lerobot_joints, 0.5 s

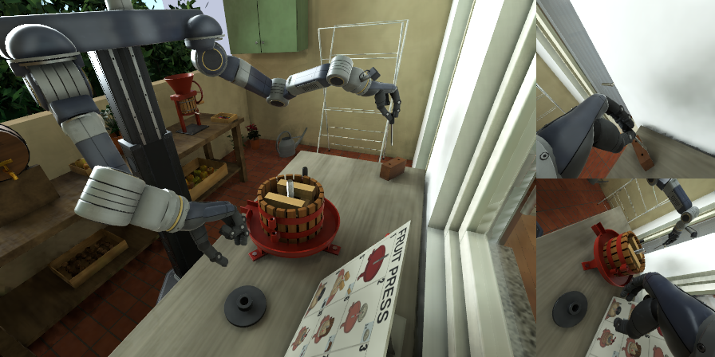R joints 2 35 11 83 41 -108 -105, 534 -144 193, 41 12 -91, -21 98 4, 39, tips 15 20 124, 24 74 125, 7 74 125, -10 40 66, -21 39 59. L joints 65 60 -65 83 9 -74 75, 586 533 272, 38 16 -91, -38 -87 -31, 5, tips 15 -35 124, 24 -52 125, 5 -59 125, -10 -43 56, -22 -41 51. Torso joints 660. Base. Camera 841 -332 563, -60 60 -53, 74 66 -8
{"right_j1.pos": 1.9, "right_j2.pos": 35.4, "right_j3.pos": 11.3, "right_j4.pos": 83.3, "right_j5.pos": 41.4, "right_j6.pos": -108.2, "right_j7.pos": -104.7, "right_grip.pos": 41, "right_thumb_x.pos": 14.9, "right_thumb_y.pos": 19.6, "right_thumb_z.pos": 124.4, "right_index_x.pos": 23.7, "right_index_y.pos": 73.9, "right_index_z.pos": 125.2, "right_middle_x.pos": 6.5, "right_middle_y.pos": 73.8, "right_middle_z.pos": 125.2, "right_ring_x.pos": -10.0, "right_ring_y.pos": 39.9, "right_ring_z.pos": 66.4, "right_little_x.pos": -21.0, "right_little_y.pos": 38.8, "right_little_z.pos": 59.4, "left_j1.pos": 65.5, "left_j2.pos": 59.9, "left_j3.pos": -65.3, "left_j4.pos": 83.1, "left_j5.pos": 8.5, "left_j6.pos": -73.6, "left_j7.pos": 74.8, "left_grip.pos": 6, "left_thumb_x.pos": 14.6, "left_thumb_y.pos": -35.2, "left_thumb_z.pos": 124.1, "left_index_x.pos": 23.7, "left_index_y.pos": -52.1, "left_index_z.pos": 124.5, "left_middle_x.pos": 5.5, "left_middle_y.pos": -59.0, "left_middle_z.pos": 125.3, "left_ring_x.pos": -10.2, "left_ring_y.pos": -42.9, "left_ring_z.pos": 56.0, "left_little_x.pos": -22.1, "left_little_y.pos": -41.4, "left_little_z.pos": 50.6, "t1.pos": 660.2, "forward.pos": 0.0, "left.pos": 0.0, "turn_left.pos": 0.0}

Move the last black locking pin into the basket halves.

{"right_j1.pos": 1.9, "right_j2.pos": 35.5, "right_j3.pos": 11.4, "right_j4.pos": 83.3, "right_j5.pos": 41.4, "right_j6.pos": -108.2, "right_j7.pos": -104.7, "right_grip.pos": 41, "right_thumb_x.pos": 15.0, "right_thumb_y.pos": 19.3, "right_thumb_z.pos": 124.4, "right_index_x.pos": 23.7, "right_index_y.pos": 74.0, "right_index_z.pos": 125.2, "right_middle_x.pos": 5.8, "right_middle_y.pos": 73.6, "right_middle_z.pos": 125.2, "right_ring_x.pos": -10.0, "right_ring_y.pos": 39.9, "right_ring_z.pos": 66.4, "right_little_x.pos": -20.7, "right_little_y.pos": 38.8, "right_little_z.pos": 59.5, "left_j1.pos": 63.1, "left_j2.pos": 62.9, "left_j3.pos": -64.2, "left_j4.pos": 100.3, "left_j5.pos": 16.2, "left_j6.pos": -85.9, "left_j7.pos": 71.3, "left_grip.pos": 0, "left_thumb_x.pos": 15.9, "left_thumb_y.pos": -52.0, "left_thumb_z.pos": 118.2, "left_index_x.pos": 21.8, "left_index_y.pos": -45.9, "left_index_z.pos": 122.2, "left_middle_x.pos": 5.4, "left_middle_y.pos": -49.0, "left_middle_z.pos": 121.1, "left_ring_x.pos": -10.3, "left_ring_y.pos": -43.1, "left_ring_z.pos": 56.0, "left_little_x.pos": -21.5, "left_little_y.pos": -41.5, "left_little_z.pos": 51.0, "t1.pos": 659.8, "forward.pos": 0.0, "left.pos": 0.0, "turn_left.pos": 0.0}
